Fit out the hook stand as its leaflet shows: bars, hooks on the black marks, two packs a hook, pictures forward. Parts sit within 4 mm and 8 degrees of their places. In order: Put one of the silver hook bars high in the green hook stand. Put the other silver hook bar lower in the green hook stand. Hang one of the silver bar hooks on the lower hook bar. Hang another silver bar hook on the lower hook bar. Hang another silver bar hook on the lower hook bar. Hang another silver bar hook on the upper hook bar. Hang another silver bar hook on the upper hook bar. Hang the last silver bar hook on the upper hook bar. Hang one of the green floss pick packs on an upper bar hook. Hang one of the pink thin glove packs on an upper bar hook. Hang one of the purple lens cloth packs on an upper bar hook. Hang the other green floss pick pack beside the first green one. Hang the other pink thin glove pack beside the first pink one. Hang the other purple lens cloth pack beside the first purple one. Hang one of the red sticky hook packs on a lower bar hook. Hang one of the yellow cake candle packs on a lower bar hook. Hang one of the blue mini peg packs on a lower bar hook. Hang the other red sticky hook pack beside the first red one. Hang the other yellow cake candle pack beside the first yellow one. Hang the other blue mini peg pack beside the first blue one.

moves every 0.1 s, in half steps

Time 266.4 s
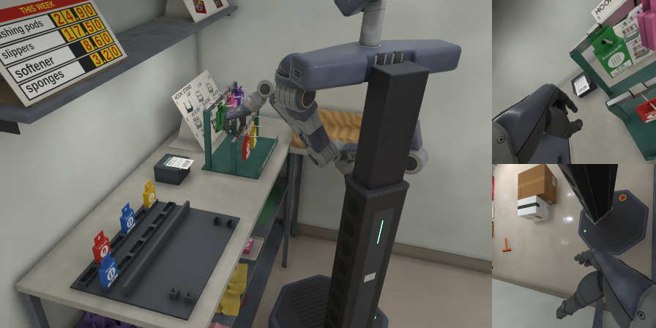C531 R638742607587543526480576438096t515488623i521606624m504606625r487607622l472604602e658685571 L491680606490599494598509482006t515468624i516438625m507456574r490460566l479461560e574679571

L431502417494500505500
L429504418493500504500
L431506420493500504500
L432506421495500504500
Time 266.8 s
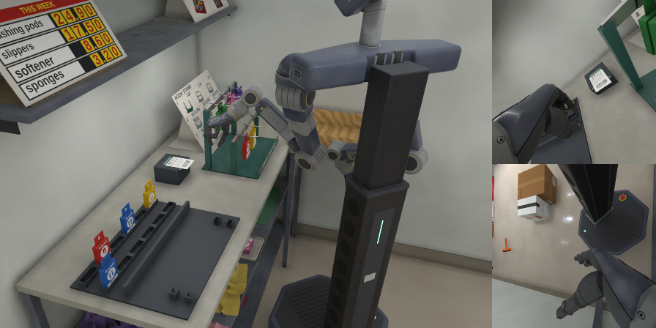C531 R638742606587543526480576438096t515488623i521606624m504606625r487607622l472604602e658685571 L476681587487599489598510481006t515468624i516438625m507456574r490460566l479461560e564683571

L433506420495500504500
L434508417495500504500
L434510417495500504500
L435510416495500504500e444498521
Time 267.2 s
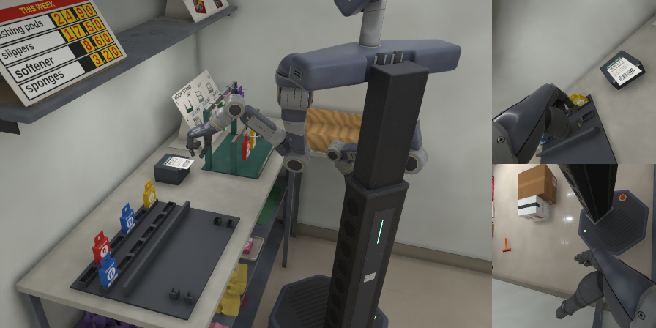C531 R638742606587543526480576438096t515488623i521606624m504606625r487607622l472604602e658685571 L460683570485598485597512480006t515468624i516438625m507456574r490460566l479461560e551684573

L435510416495500504500e438494526
L438510416495500504500e433490522
L440512415495500504500e426488517
L441512414495500504500e421486511
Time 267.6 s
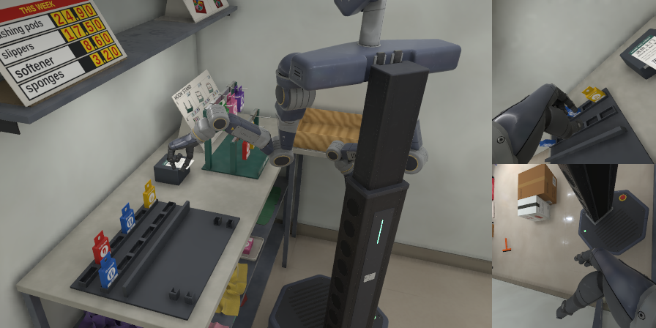C531 R638742606587543526480576438096t515488623i521606624m504606625r487607622l472604602e658685571 L446686551484597482597513479006t515468624i516438625m507456574r490460566l479461560e536682579

L441512411e419482503
L446512410497500503500e418480493
L447512409497500503500e420478486
L449512410497500503500e421476477
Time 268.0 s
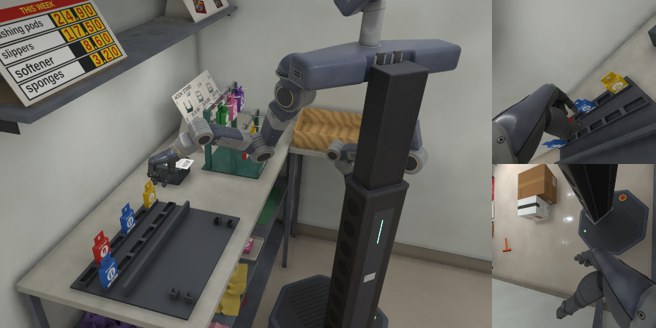C531 R638742606587543526480576438096t515488623i521606624m504606625r487607622l472604602e658685571 L433689530483596480597513479006t515468624i516438625m507456574r490460566l479461560e517678578

L450512409497500503500e423476468
L453512406e427474459
L456512407e432470453
L457512405e437470446
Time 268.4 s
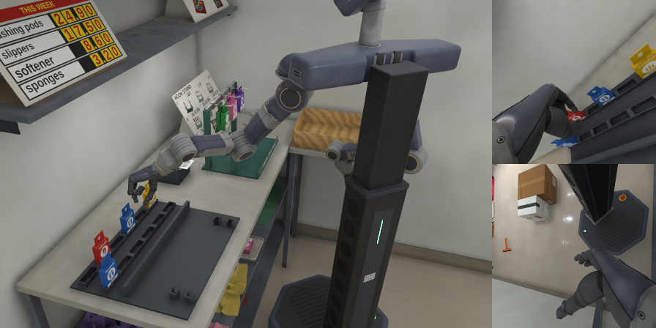C531 R638742606587543526480576438096t515488623i521606624m504606625r487607622l472604602e658685571 L422692509482596479597513479006t515468624i516438625m507456574r490460566l479461560e500671568

L460512406e442468439
L462510404498500501500e448466431
L463510403e454464426
L466512403e462462420
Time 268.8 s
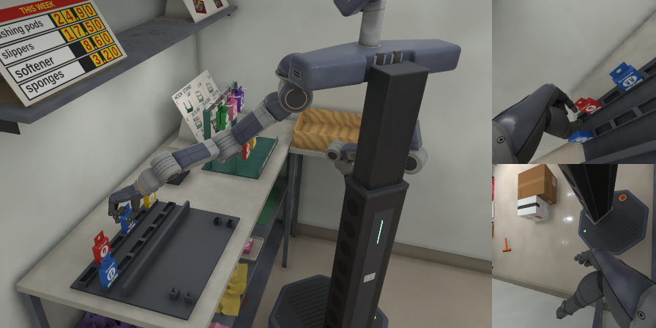C531 R638742606587543526480576438096t515488623i521606624m504606625r487607622l472604602e658685571 L414695490482596479597514479006t515468624i516438625m507456574r490460566l479461560e488664552

L469512403e470458413
L474512410e478458414
L477510420
L484506440
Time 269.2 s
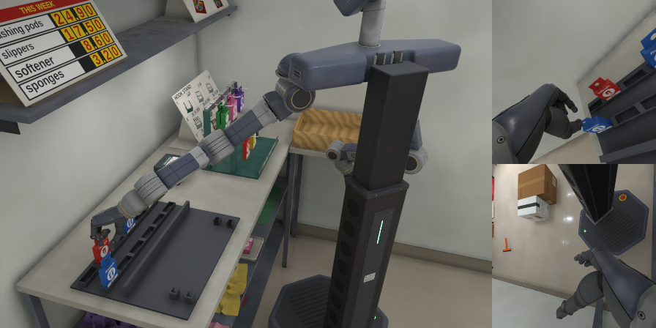C531 R638742606587543526480576438096t515488623i521606624m504606625r487607622l472604602e658685571 L408699469482596479597514479006t515468624i516438625m507456574r490460566l479461560e483655533

L489504459
L495502481
hold
hold
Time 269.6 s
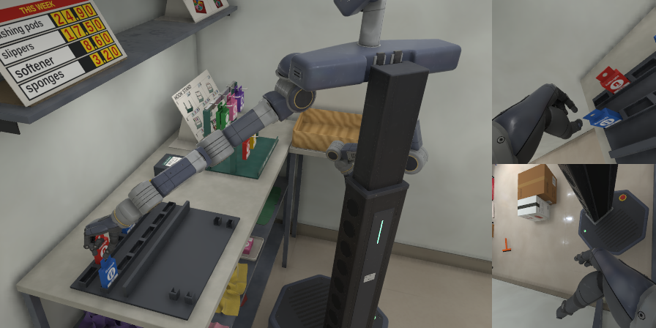C531 R638742606587543526480576438096t515488623i521606624m504606625r487607622l472604602e658685571 L406700461481596478597514479006t515468624i516438625m507456574r490460566l479461560e483652526

hold
hold
L503498503
hold
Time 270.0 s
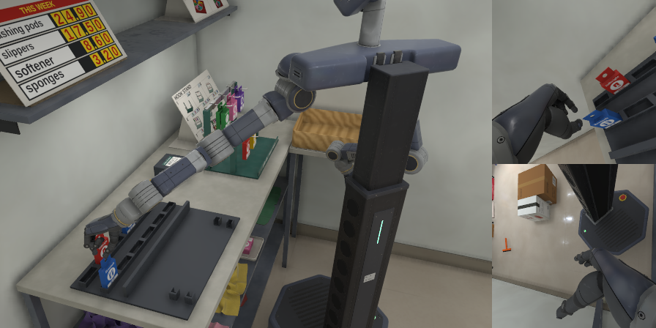C531 R638742606587543526480576438096t515488623i521606624m504606625r487607622l472604602e658685571 L406700461481596478597514479006t515468624i516438625m507456574r490460566l479461560e483652527

L503500503
hold
hold
hold
L503510500
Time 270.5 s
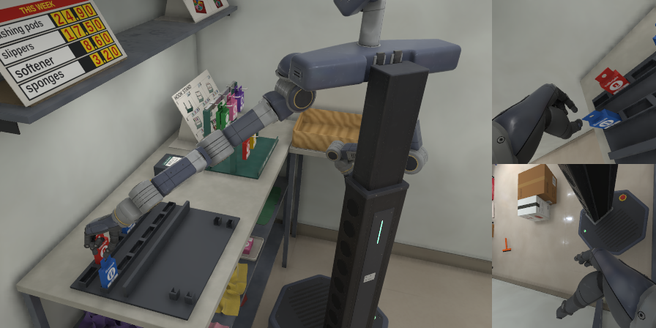C531 R638742606587543526480576438096t515488623i521606624m504606625r487607622l472604602e658685571 L406700462481596478597514479006t515468624i516438625m507456574r490460566l479461560e483652527

L503524500
L502530499
L502526499
L503514500
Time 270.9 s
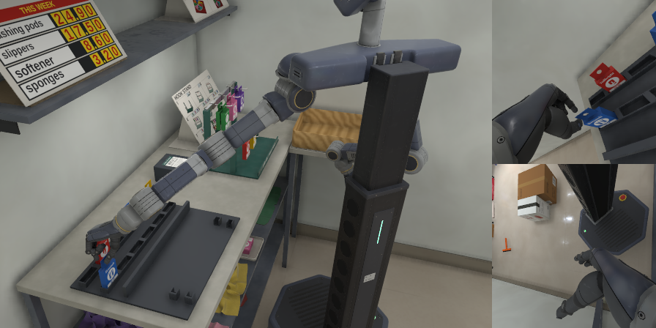C531 R638742606587543526480576438096t515488623i521606624m504606625r487607622l472604602e658685571 L406706461481596478597514479006t515468624i516438625m507456574r490460566l479461560e484653526

hold
L501498502
Lt500497500i500504500
Lt500496500
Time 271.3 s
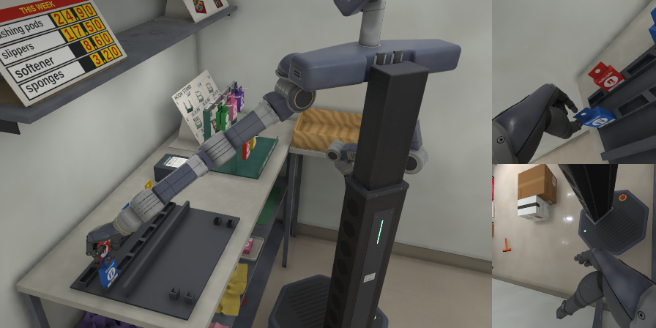C531 R638742606587543526480576438096t515488623i521606624m504606625r487607622l472604602e658685571 L406707462481596478597514479004t515467624i516439625m507456574r490460566l479461560e484653526

Li500505500
Lt500497500i501505500
Lt500497500i501505500
Lt500497500i501505500
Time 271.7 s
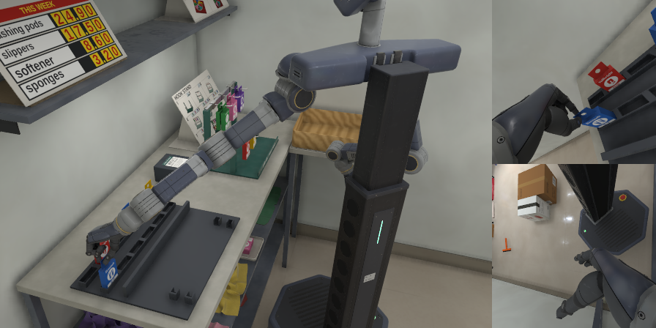C531 R638742606587543526480576438096t515488623i521606624m504606625r487607622l472604602e658685571 L406707462481596478597514479000t515463624i516445626m507456574r490460566l479461560e484653526

Lt500497501i501505500
Lt500497501i500504500
Lt500497500i500501500
Lt500496498i500505498l500500499
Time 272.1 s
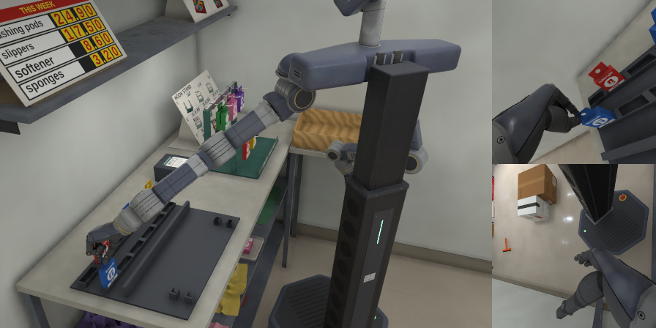C531 R638742606587543526480576438096t515488623i521606624m504606625r487607622l472604602e658685571 L406707462481596478597514479000t515461625i516447626m507456574r490460566l479461560e484653526

Lt501492496i502510496m500500497r500500497l501500497
hold
Lt501491497m500500497r500500497l501499497
Lm500500497r500500497l501500497
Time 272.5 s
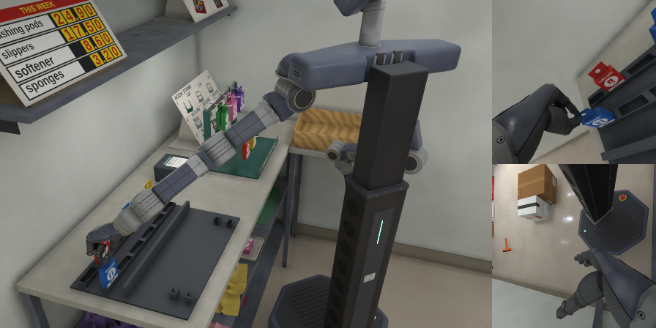C531 R638742606587543526480576438096t515488623i521606624m504606625r487607622l472604602e658685571 L406707462481596478597514479000t515461624i517449625m507456571r490460563l479461556e484653526

Lm500500497r500500497
Lm500500497r500500497l500500498
hold
Lm500500497r500500497l500499498
hold
L504498499
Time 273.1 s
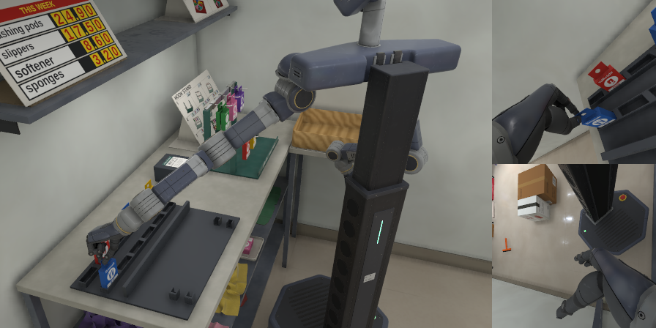C531 R638742606587543526480576438096t515488623i521606624m504606625r487607622l472604602e658685571 L406707462481596478597514479000t515461624i517449625m507456566r491460558l479460553e484653526

Lm500500497r499499499l500499499
hold
hold
L502480499m500499499r500499499l500499499
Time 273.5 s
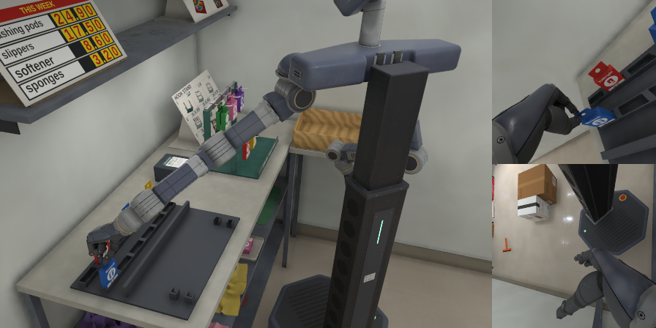C531 R638742606587543526480576438096t515488623i521606624m504606625r487607622l472604602e658685571 L406707461481596478597514479000t515461624i517449625m507456563r490460557l479459552e484654526

L502458499
L503436500
L505420503r500498499
L513410503e482476513
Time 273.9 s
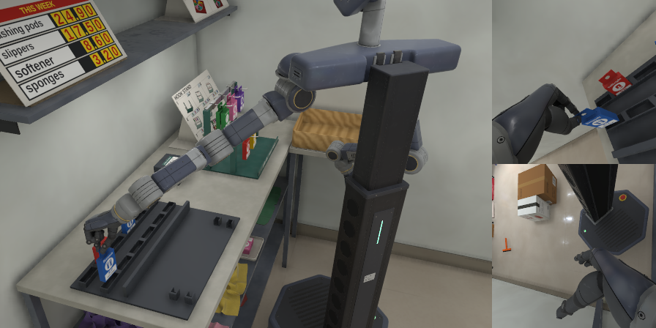C531 R638742606587543526480576438096t515488623i521606624m504606625r487607622l472604602e658685571 L406694461481596478597514479000t515461624i517449625m507455563r490459556l478458551e482651528

L521408503e482476513
L536430515e490494522
L549456527
L559484549
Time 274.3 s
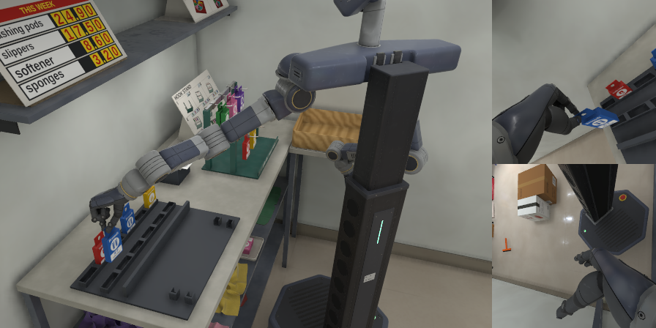C531 R638742606587543526480576438096t515488623i521606624m504606625r487607622l472604602e658685571 L414679465481596478597514479000t515461624i517449625m507455563r490457556l478458551e480650534

L565502571
L563510585
L558510592e534548578
L554510593e540544579
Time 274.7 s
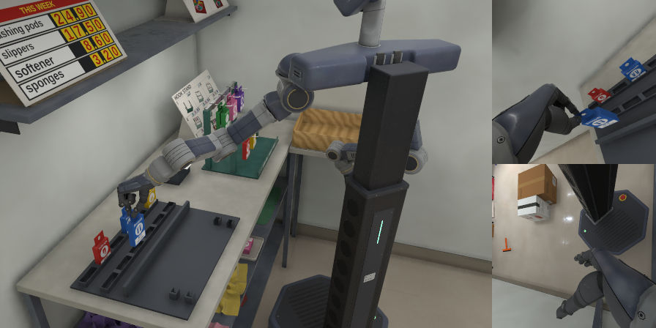C531 R638742606587543526480576438096t515488623i521606624m504606625r487607622l472604602e658685571 L427680482481596478597514479000t515461624i517449625m507455563r490457556l478458551e486662551

L553506594e549542574
L551502595e556542570
L549500597e562538565
L549496597e570536562
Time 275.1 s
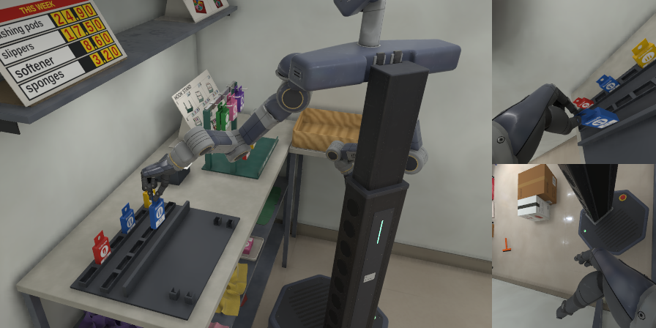C531 R638742606587543526480576438096t515488623i521606624m504606625r487607622l472604602e658685571 L438680504481596478597514479000t515461624i517449625m507455563r490457556l478458551e498671567

L549492597e576532554
L548490595e582530546
L547488597e586528538
L547486597t502491497i500508497e590526529
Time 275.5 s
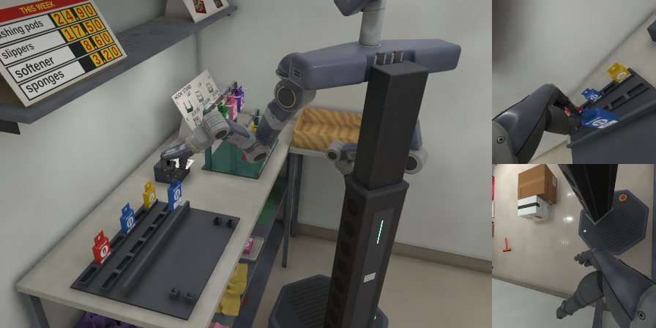C531 R638742606587543526481576438096t515488623i521606624m504606625r487607622l472604602e658685571 L448678526481596478597514479000t515461624i517449625m507455563r490457556l478458551e517678577

L548484595e592522520
L548482595e589518509
L547482594e585514502
L548482592e577510498
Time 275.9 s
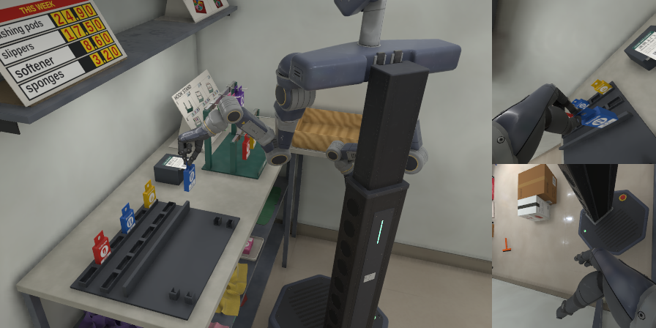C531 R638742606587543526480576438096t515488623i521606624m504606625r487607622l472604602e658685571 L458674547481596478597514479000t516461624i517448625m507455563r490457556l478458551e537682579

L550480594e568506498
L550478594e560500500
L548476592e549496506
L550476591e543494511
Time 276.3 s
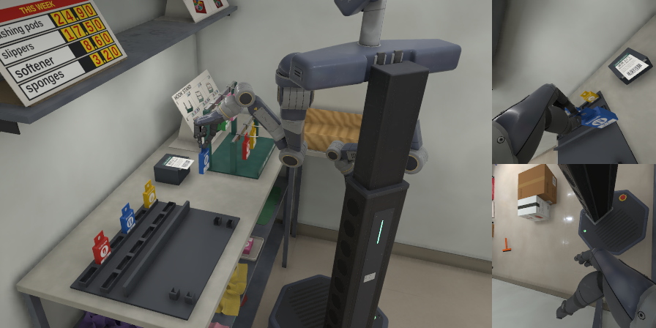C531 R638742606587543526480576438096t515488623i521606624m504606625r487607622l472604602e658685571 L469669568481596478597514479000t516461624i517448625m507455563r490457556l478458551e551682578

L550476591e541490518
L551478590e542482522
L553476589e539482525
L553476589e536478527
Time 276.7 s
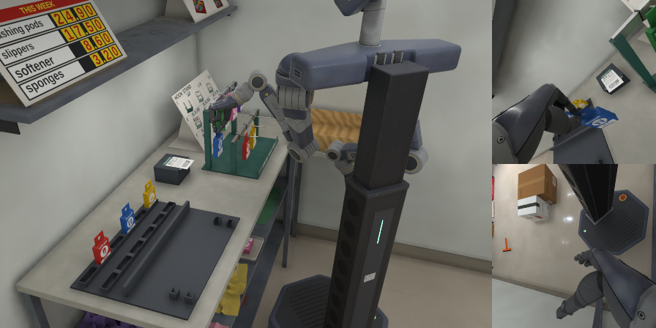C531 R638742606587543526480576438096t515488623i521606624m504606625r487607622l472604602e658685571 L481664589481596478597514479000t516461624i517448625m507455563r490457556l478458551e560679582

L555476587e537476526
L556478586e535474523
L556478586e533474524
L556478586e530472527
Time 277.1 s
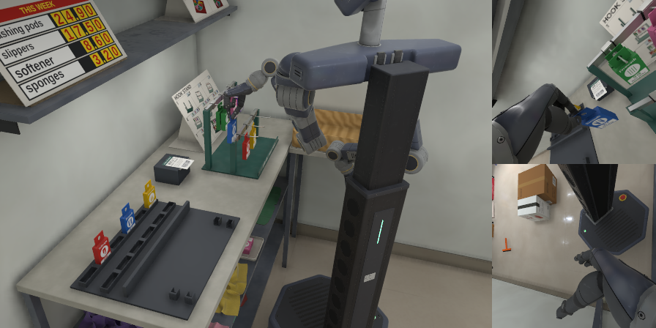C531 R638742606587543526480576438096t515488623i521606624m504606625r487607622l472604602e658685571 L493659609481596478597514479000t516461624i517448625m507455563r490457556l478458551e568673588

L558480585e540464526
L560482585e550458523
L563484585e541460521
L562486584e539458519
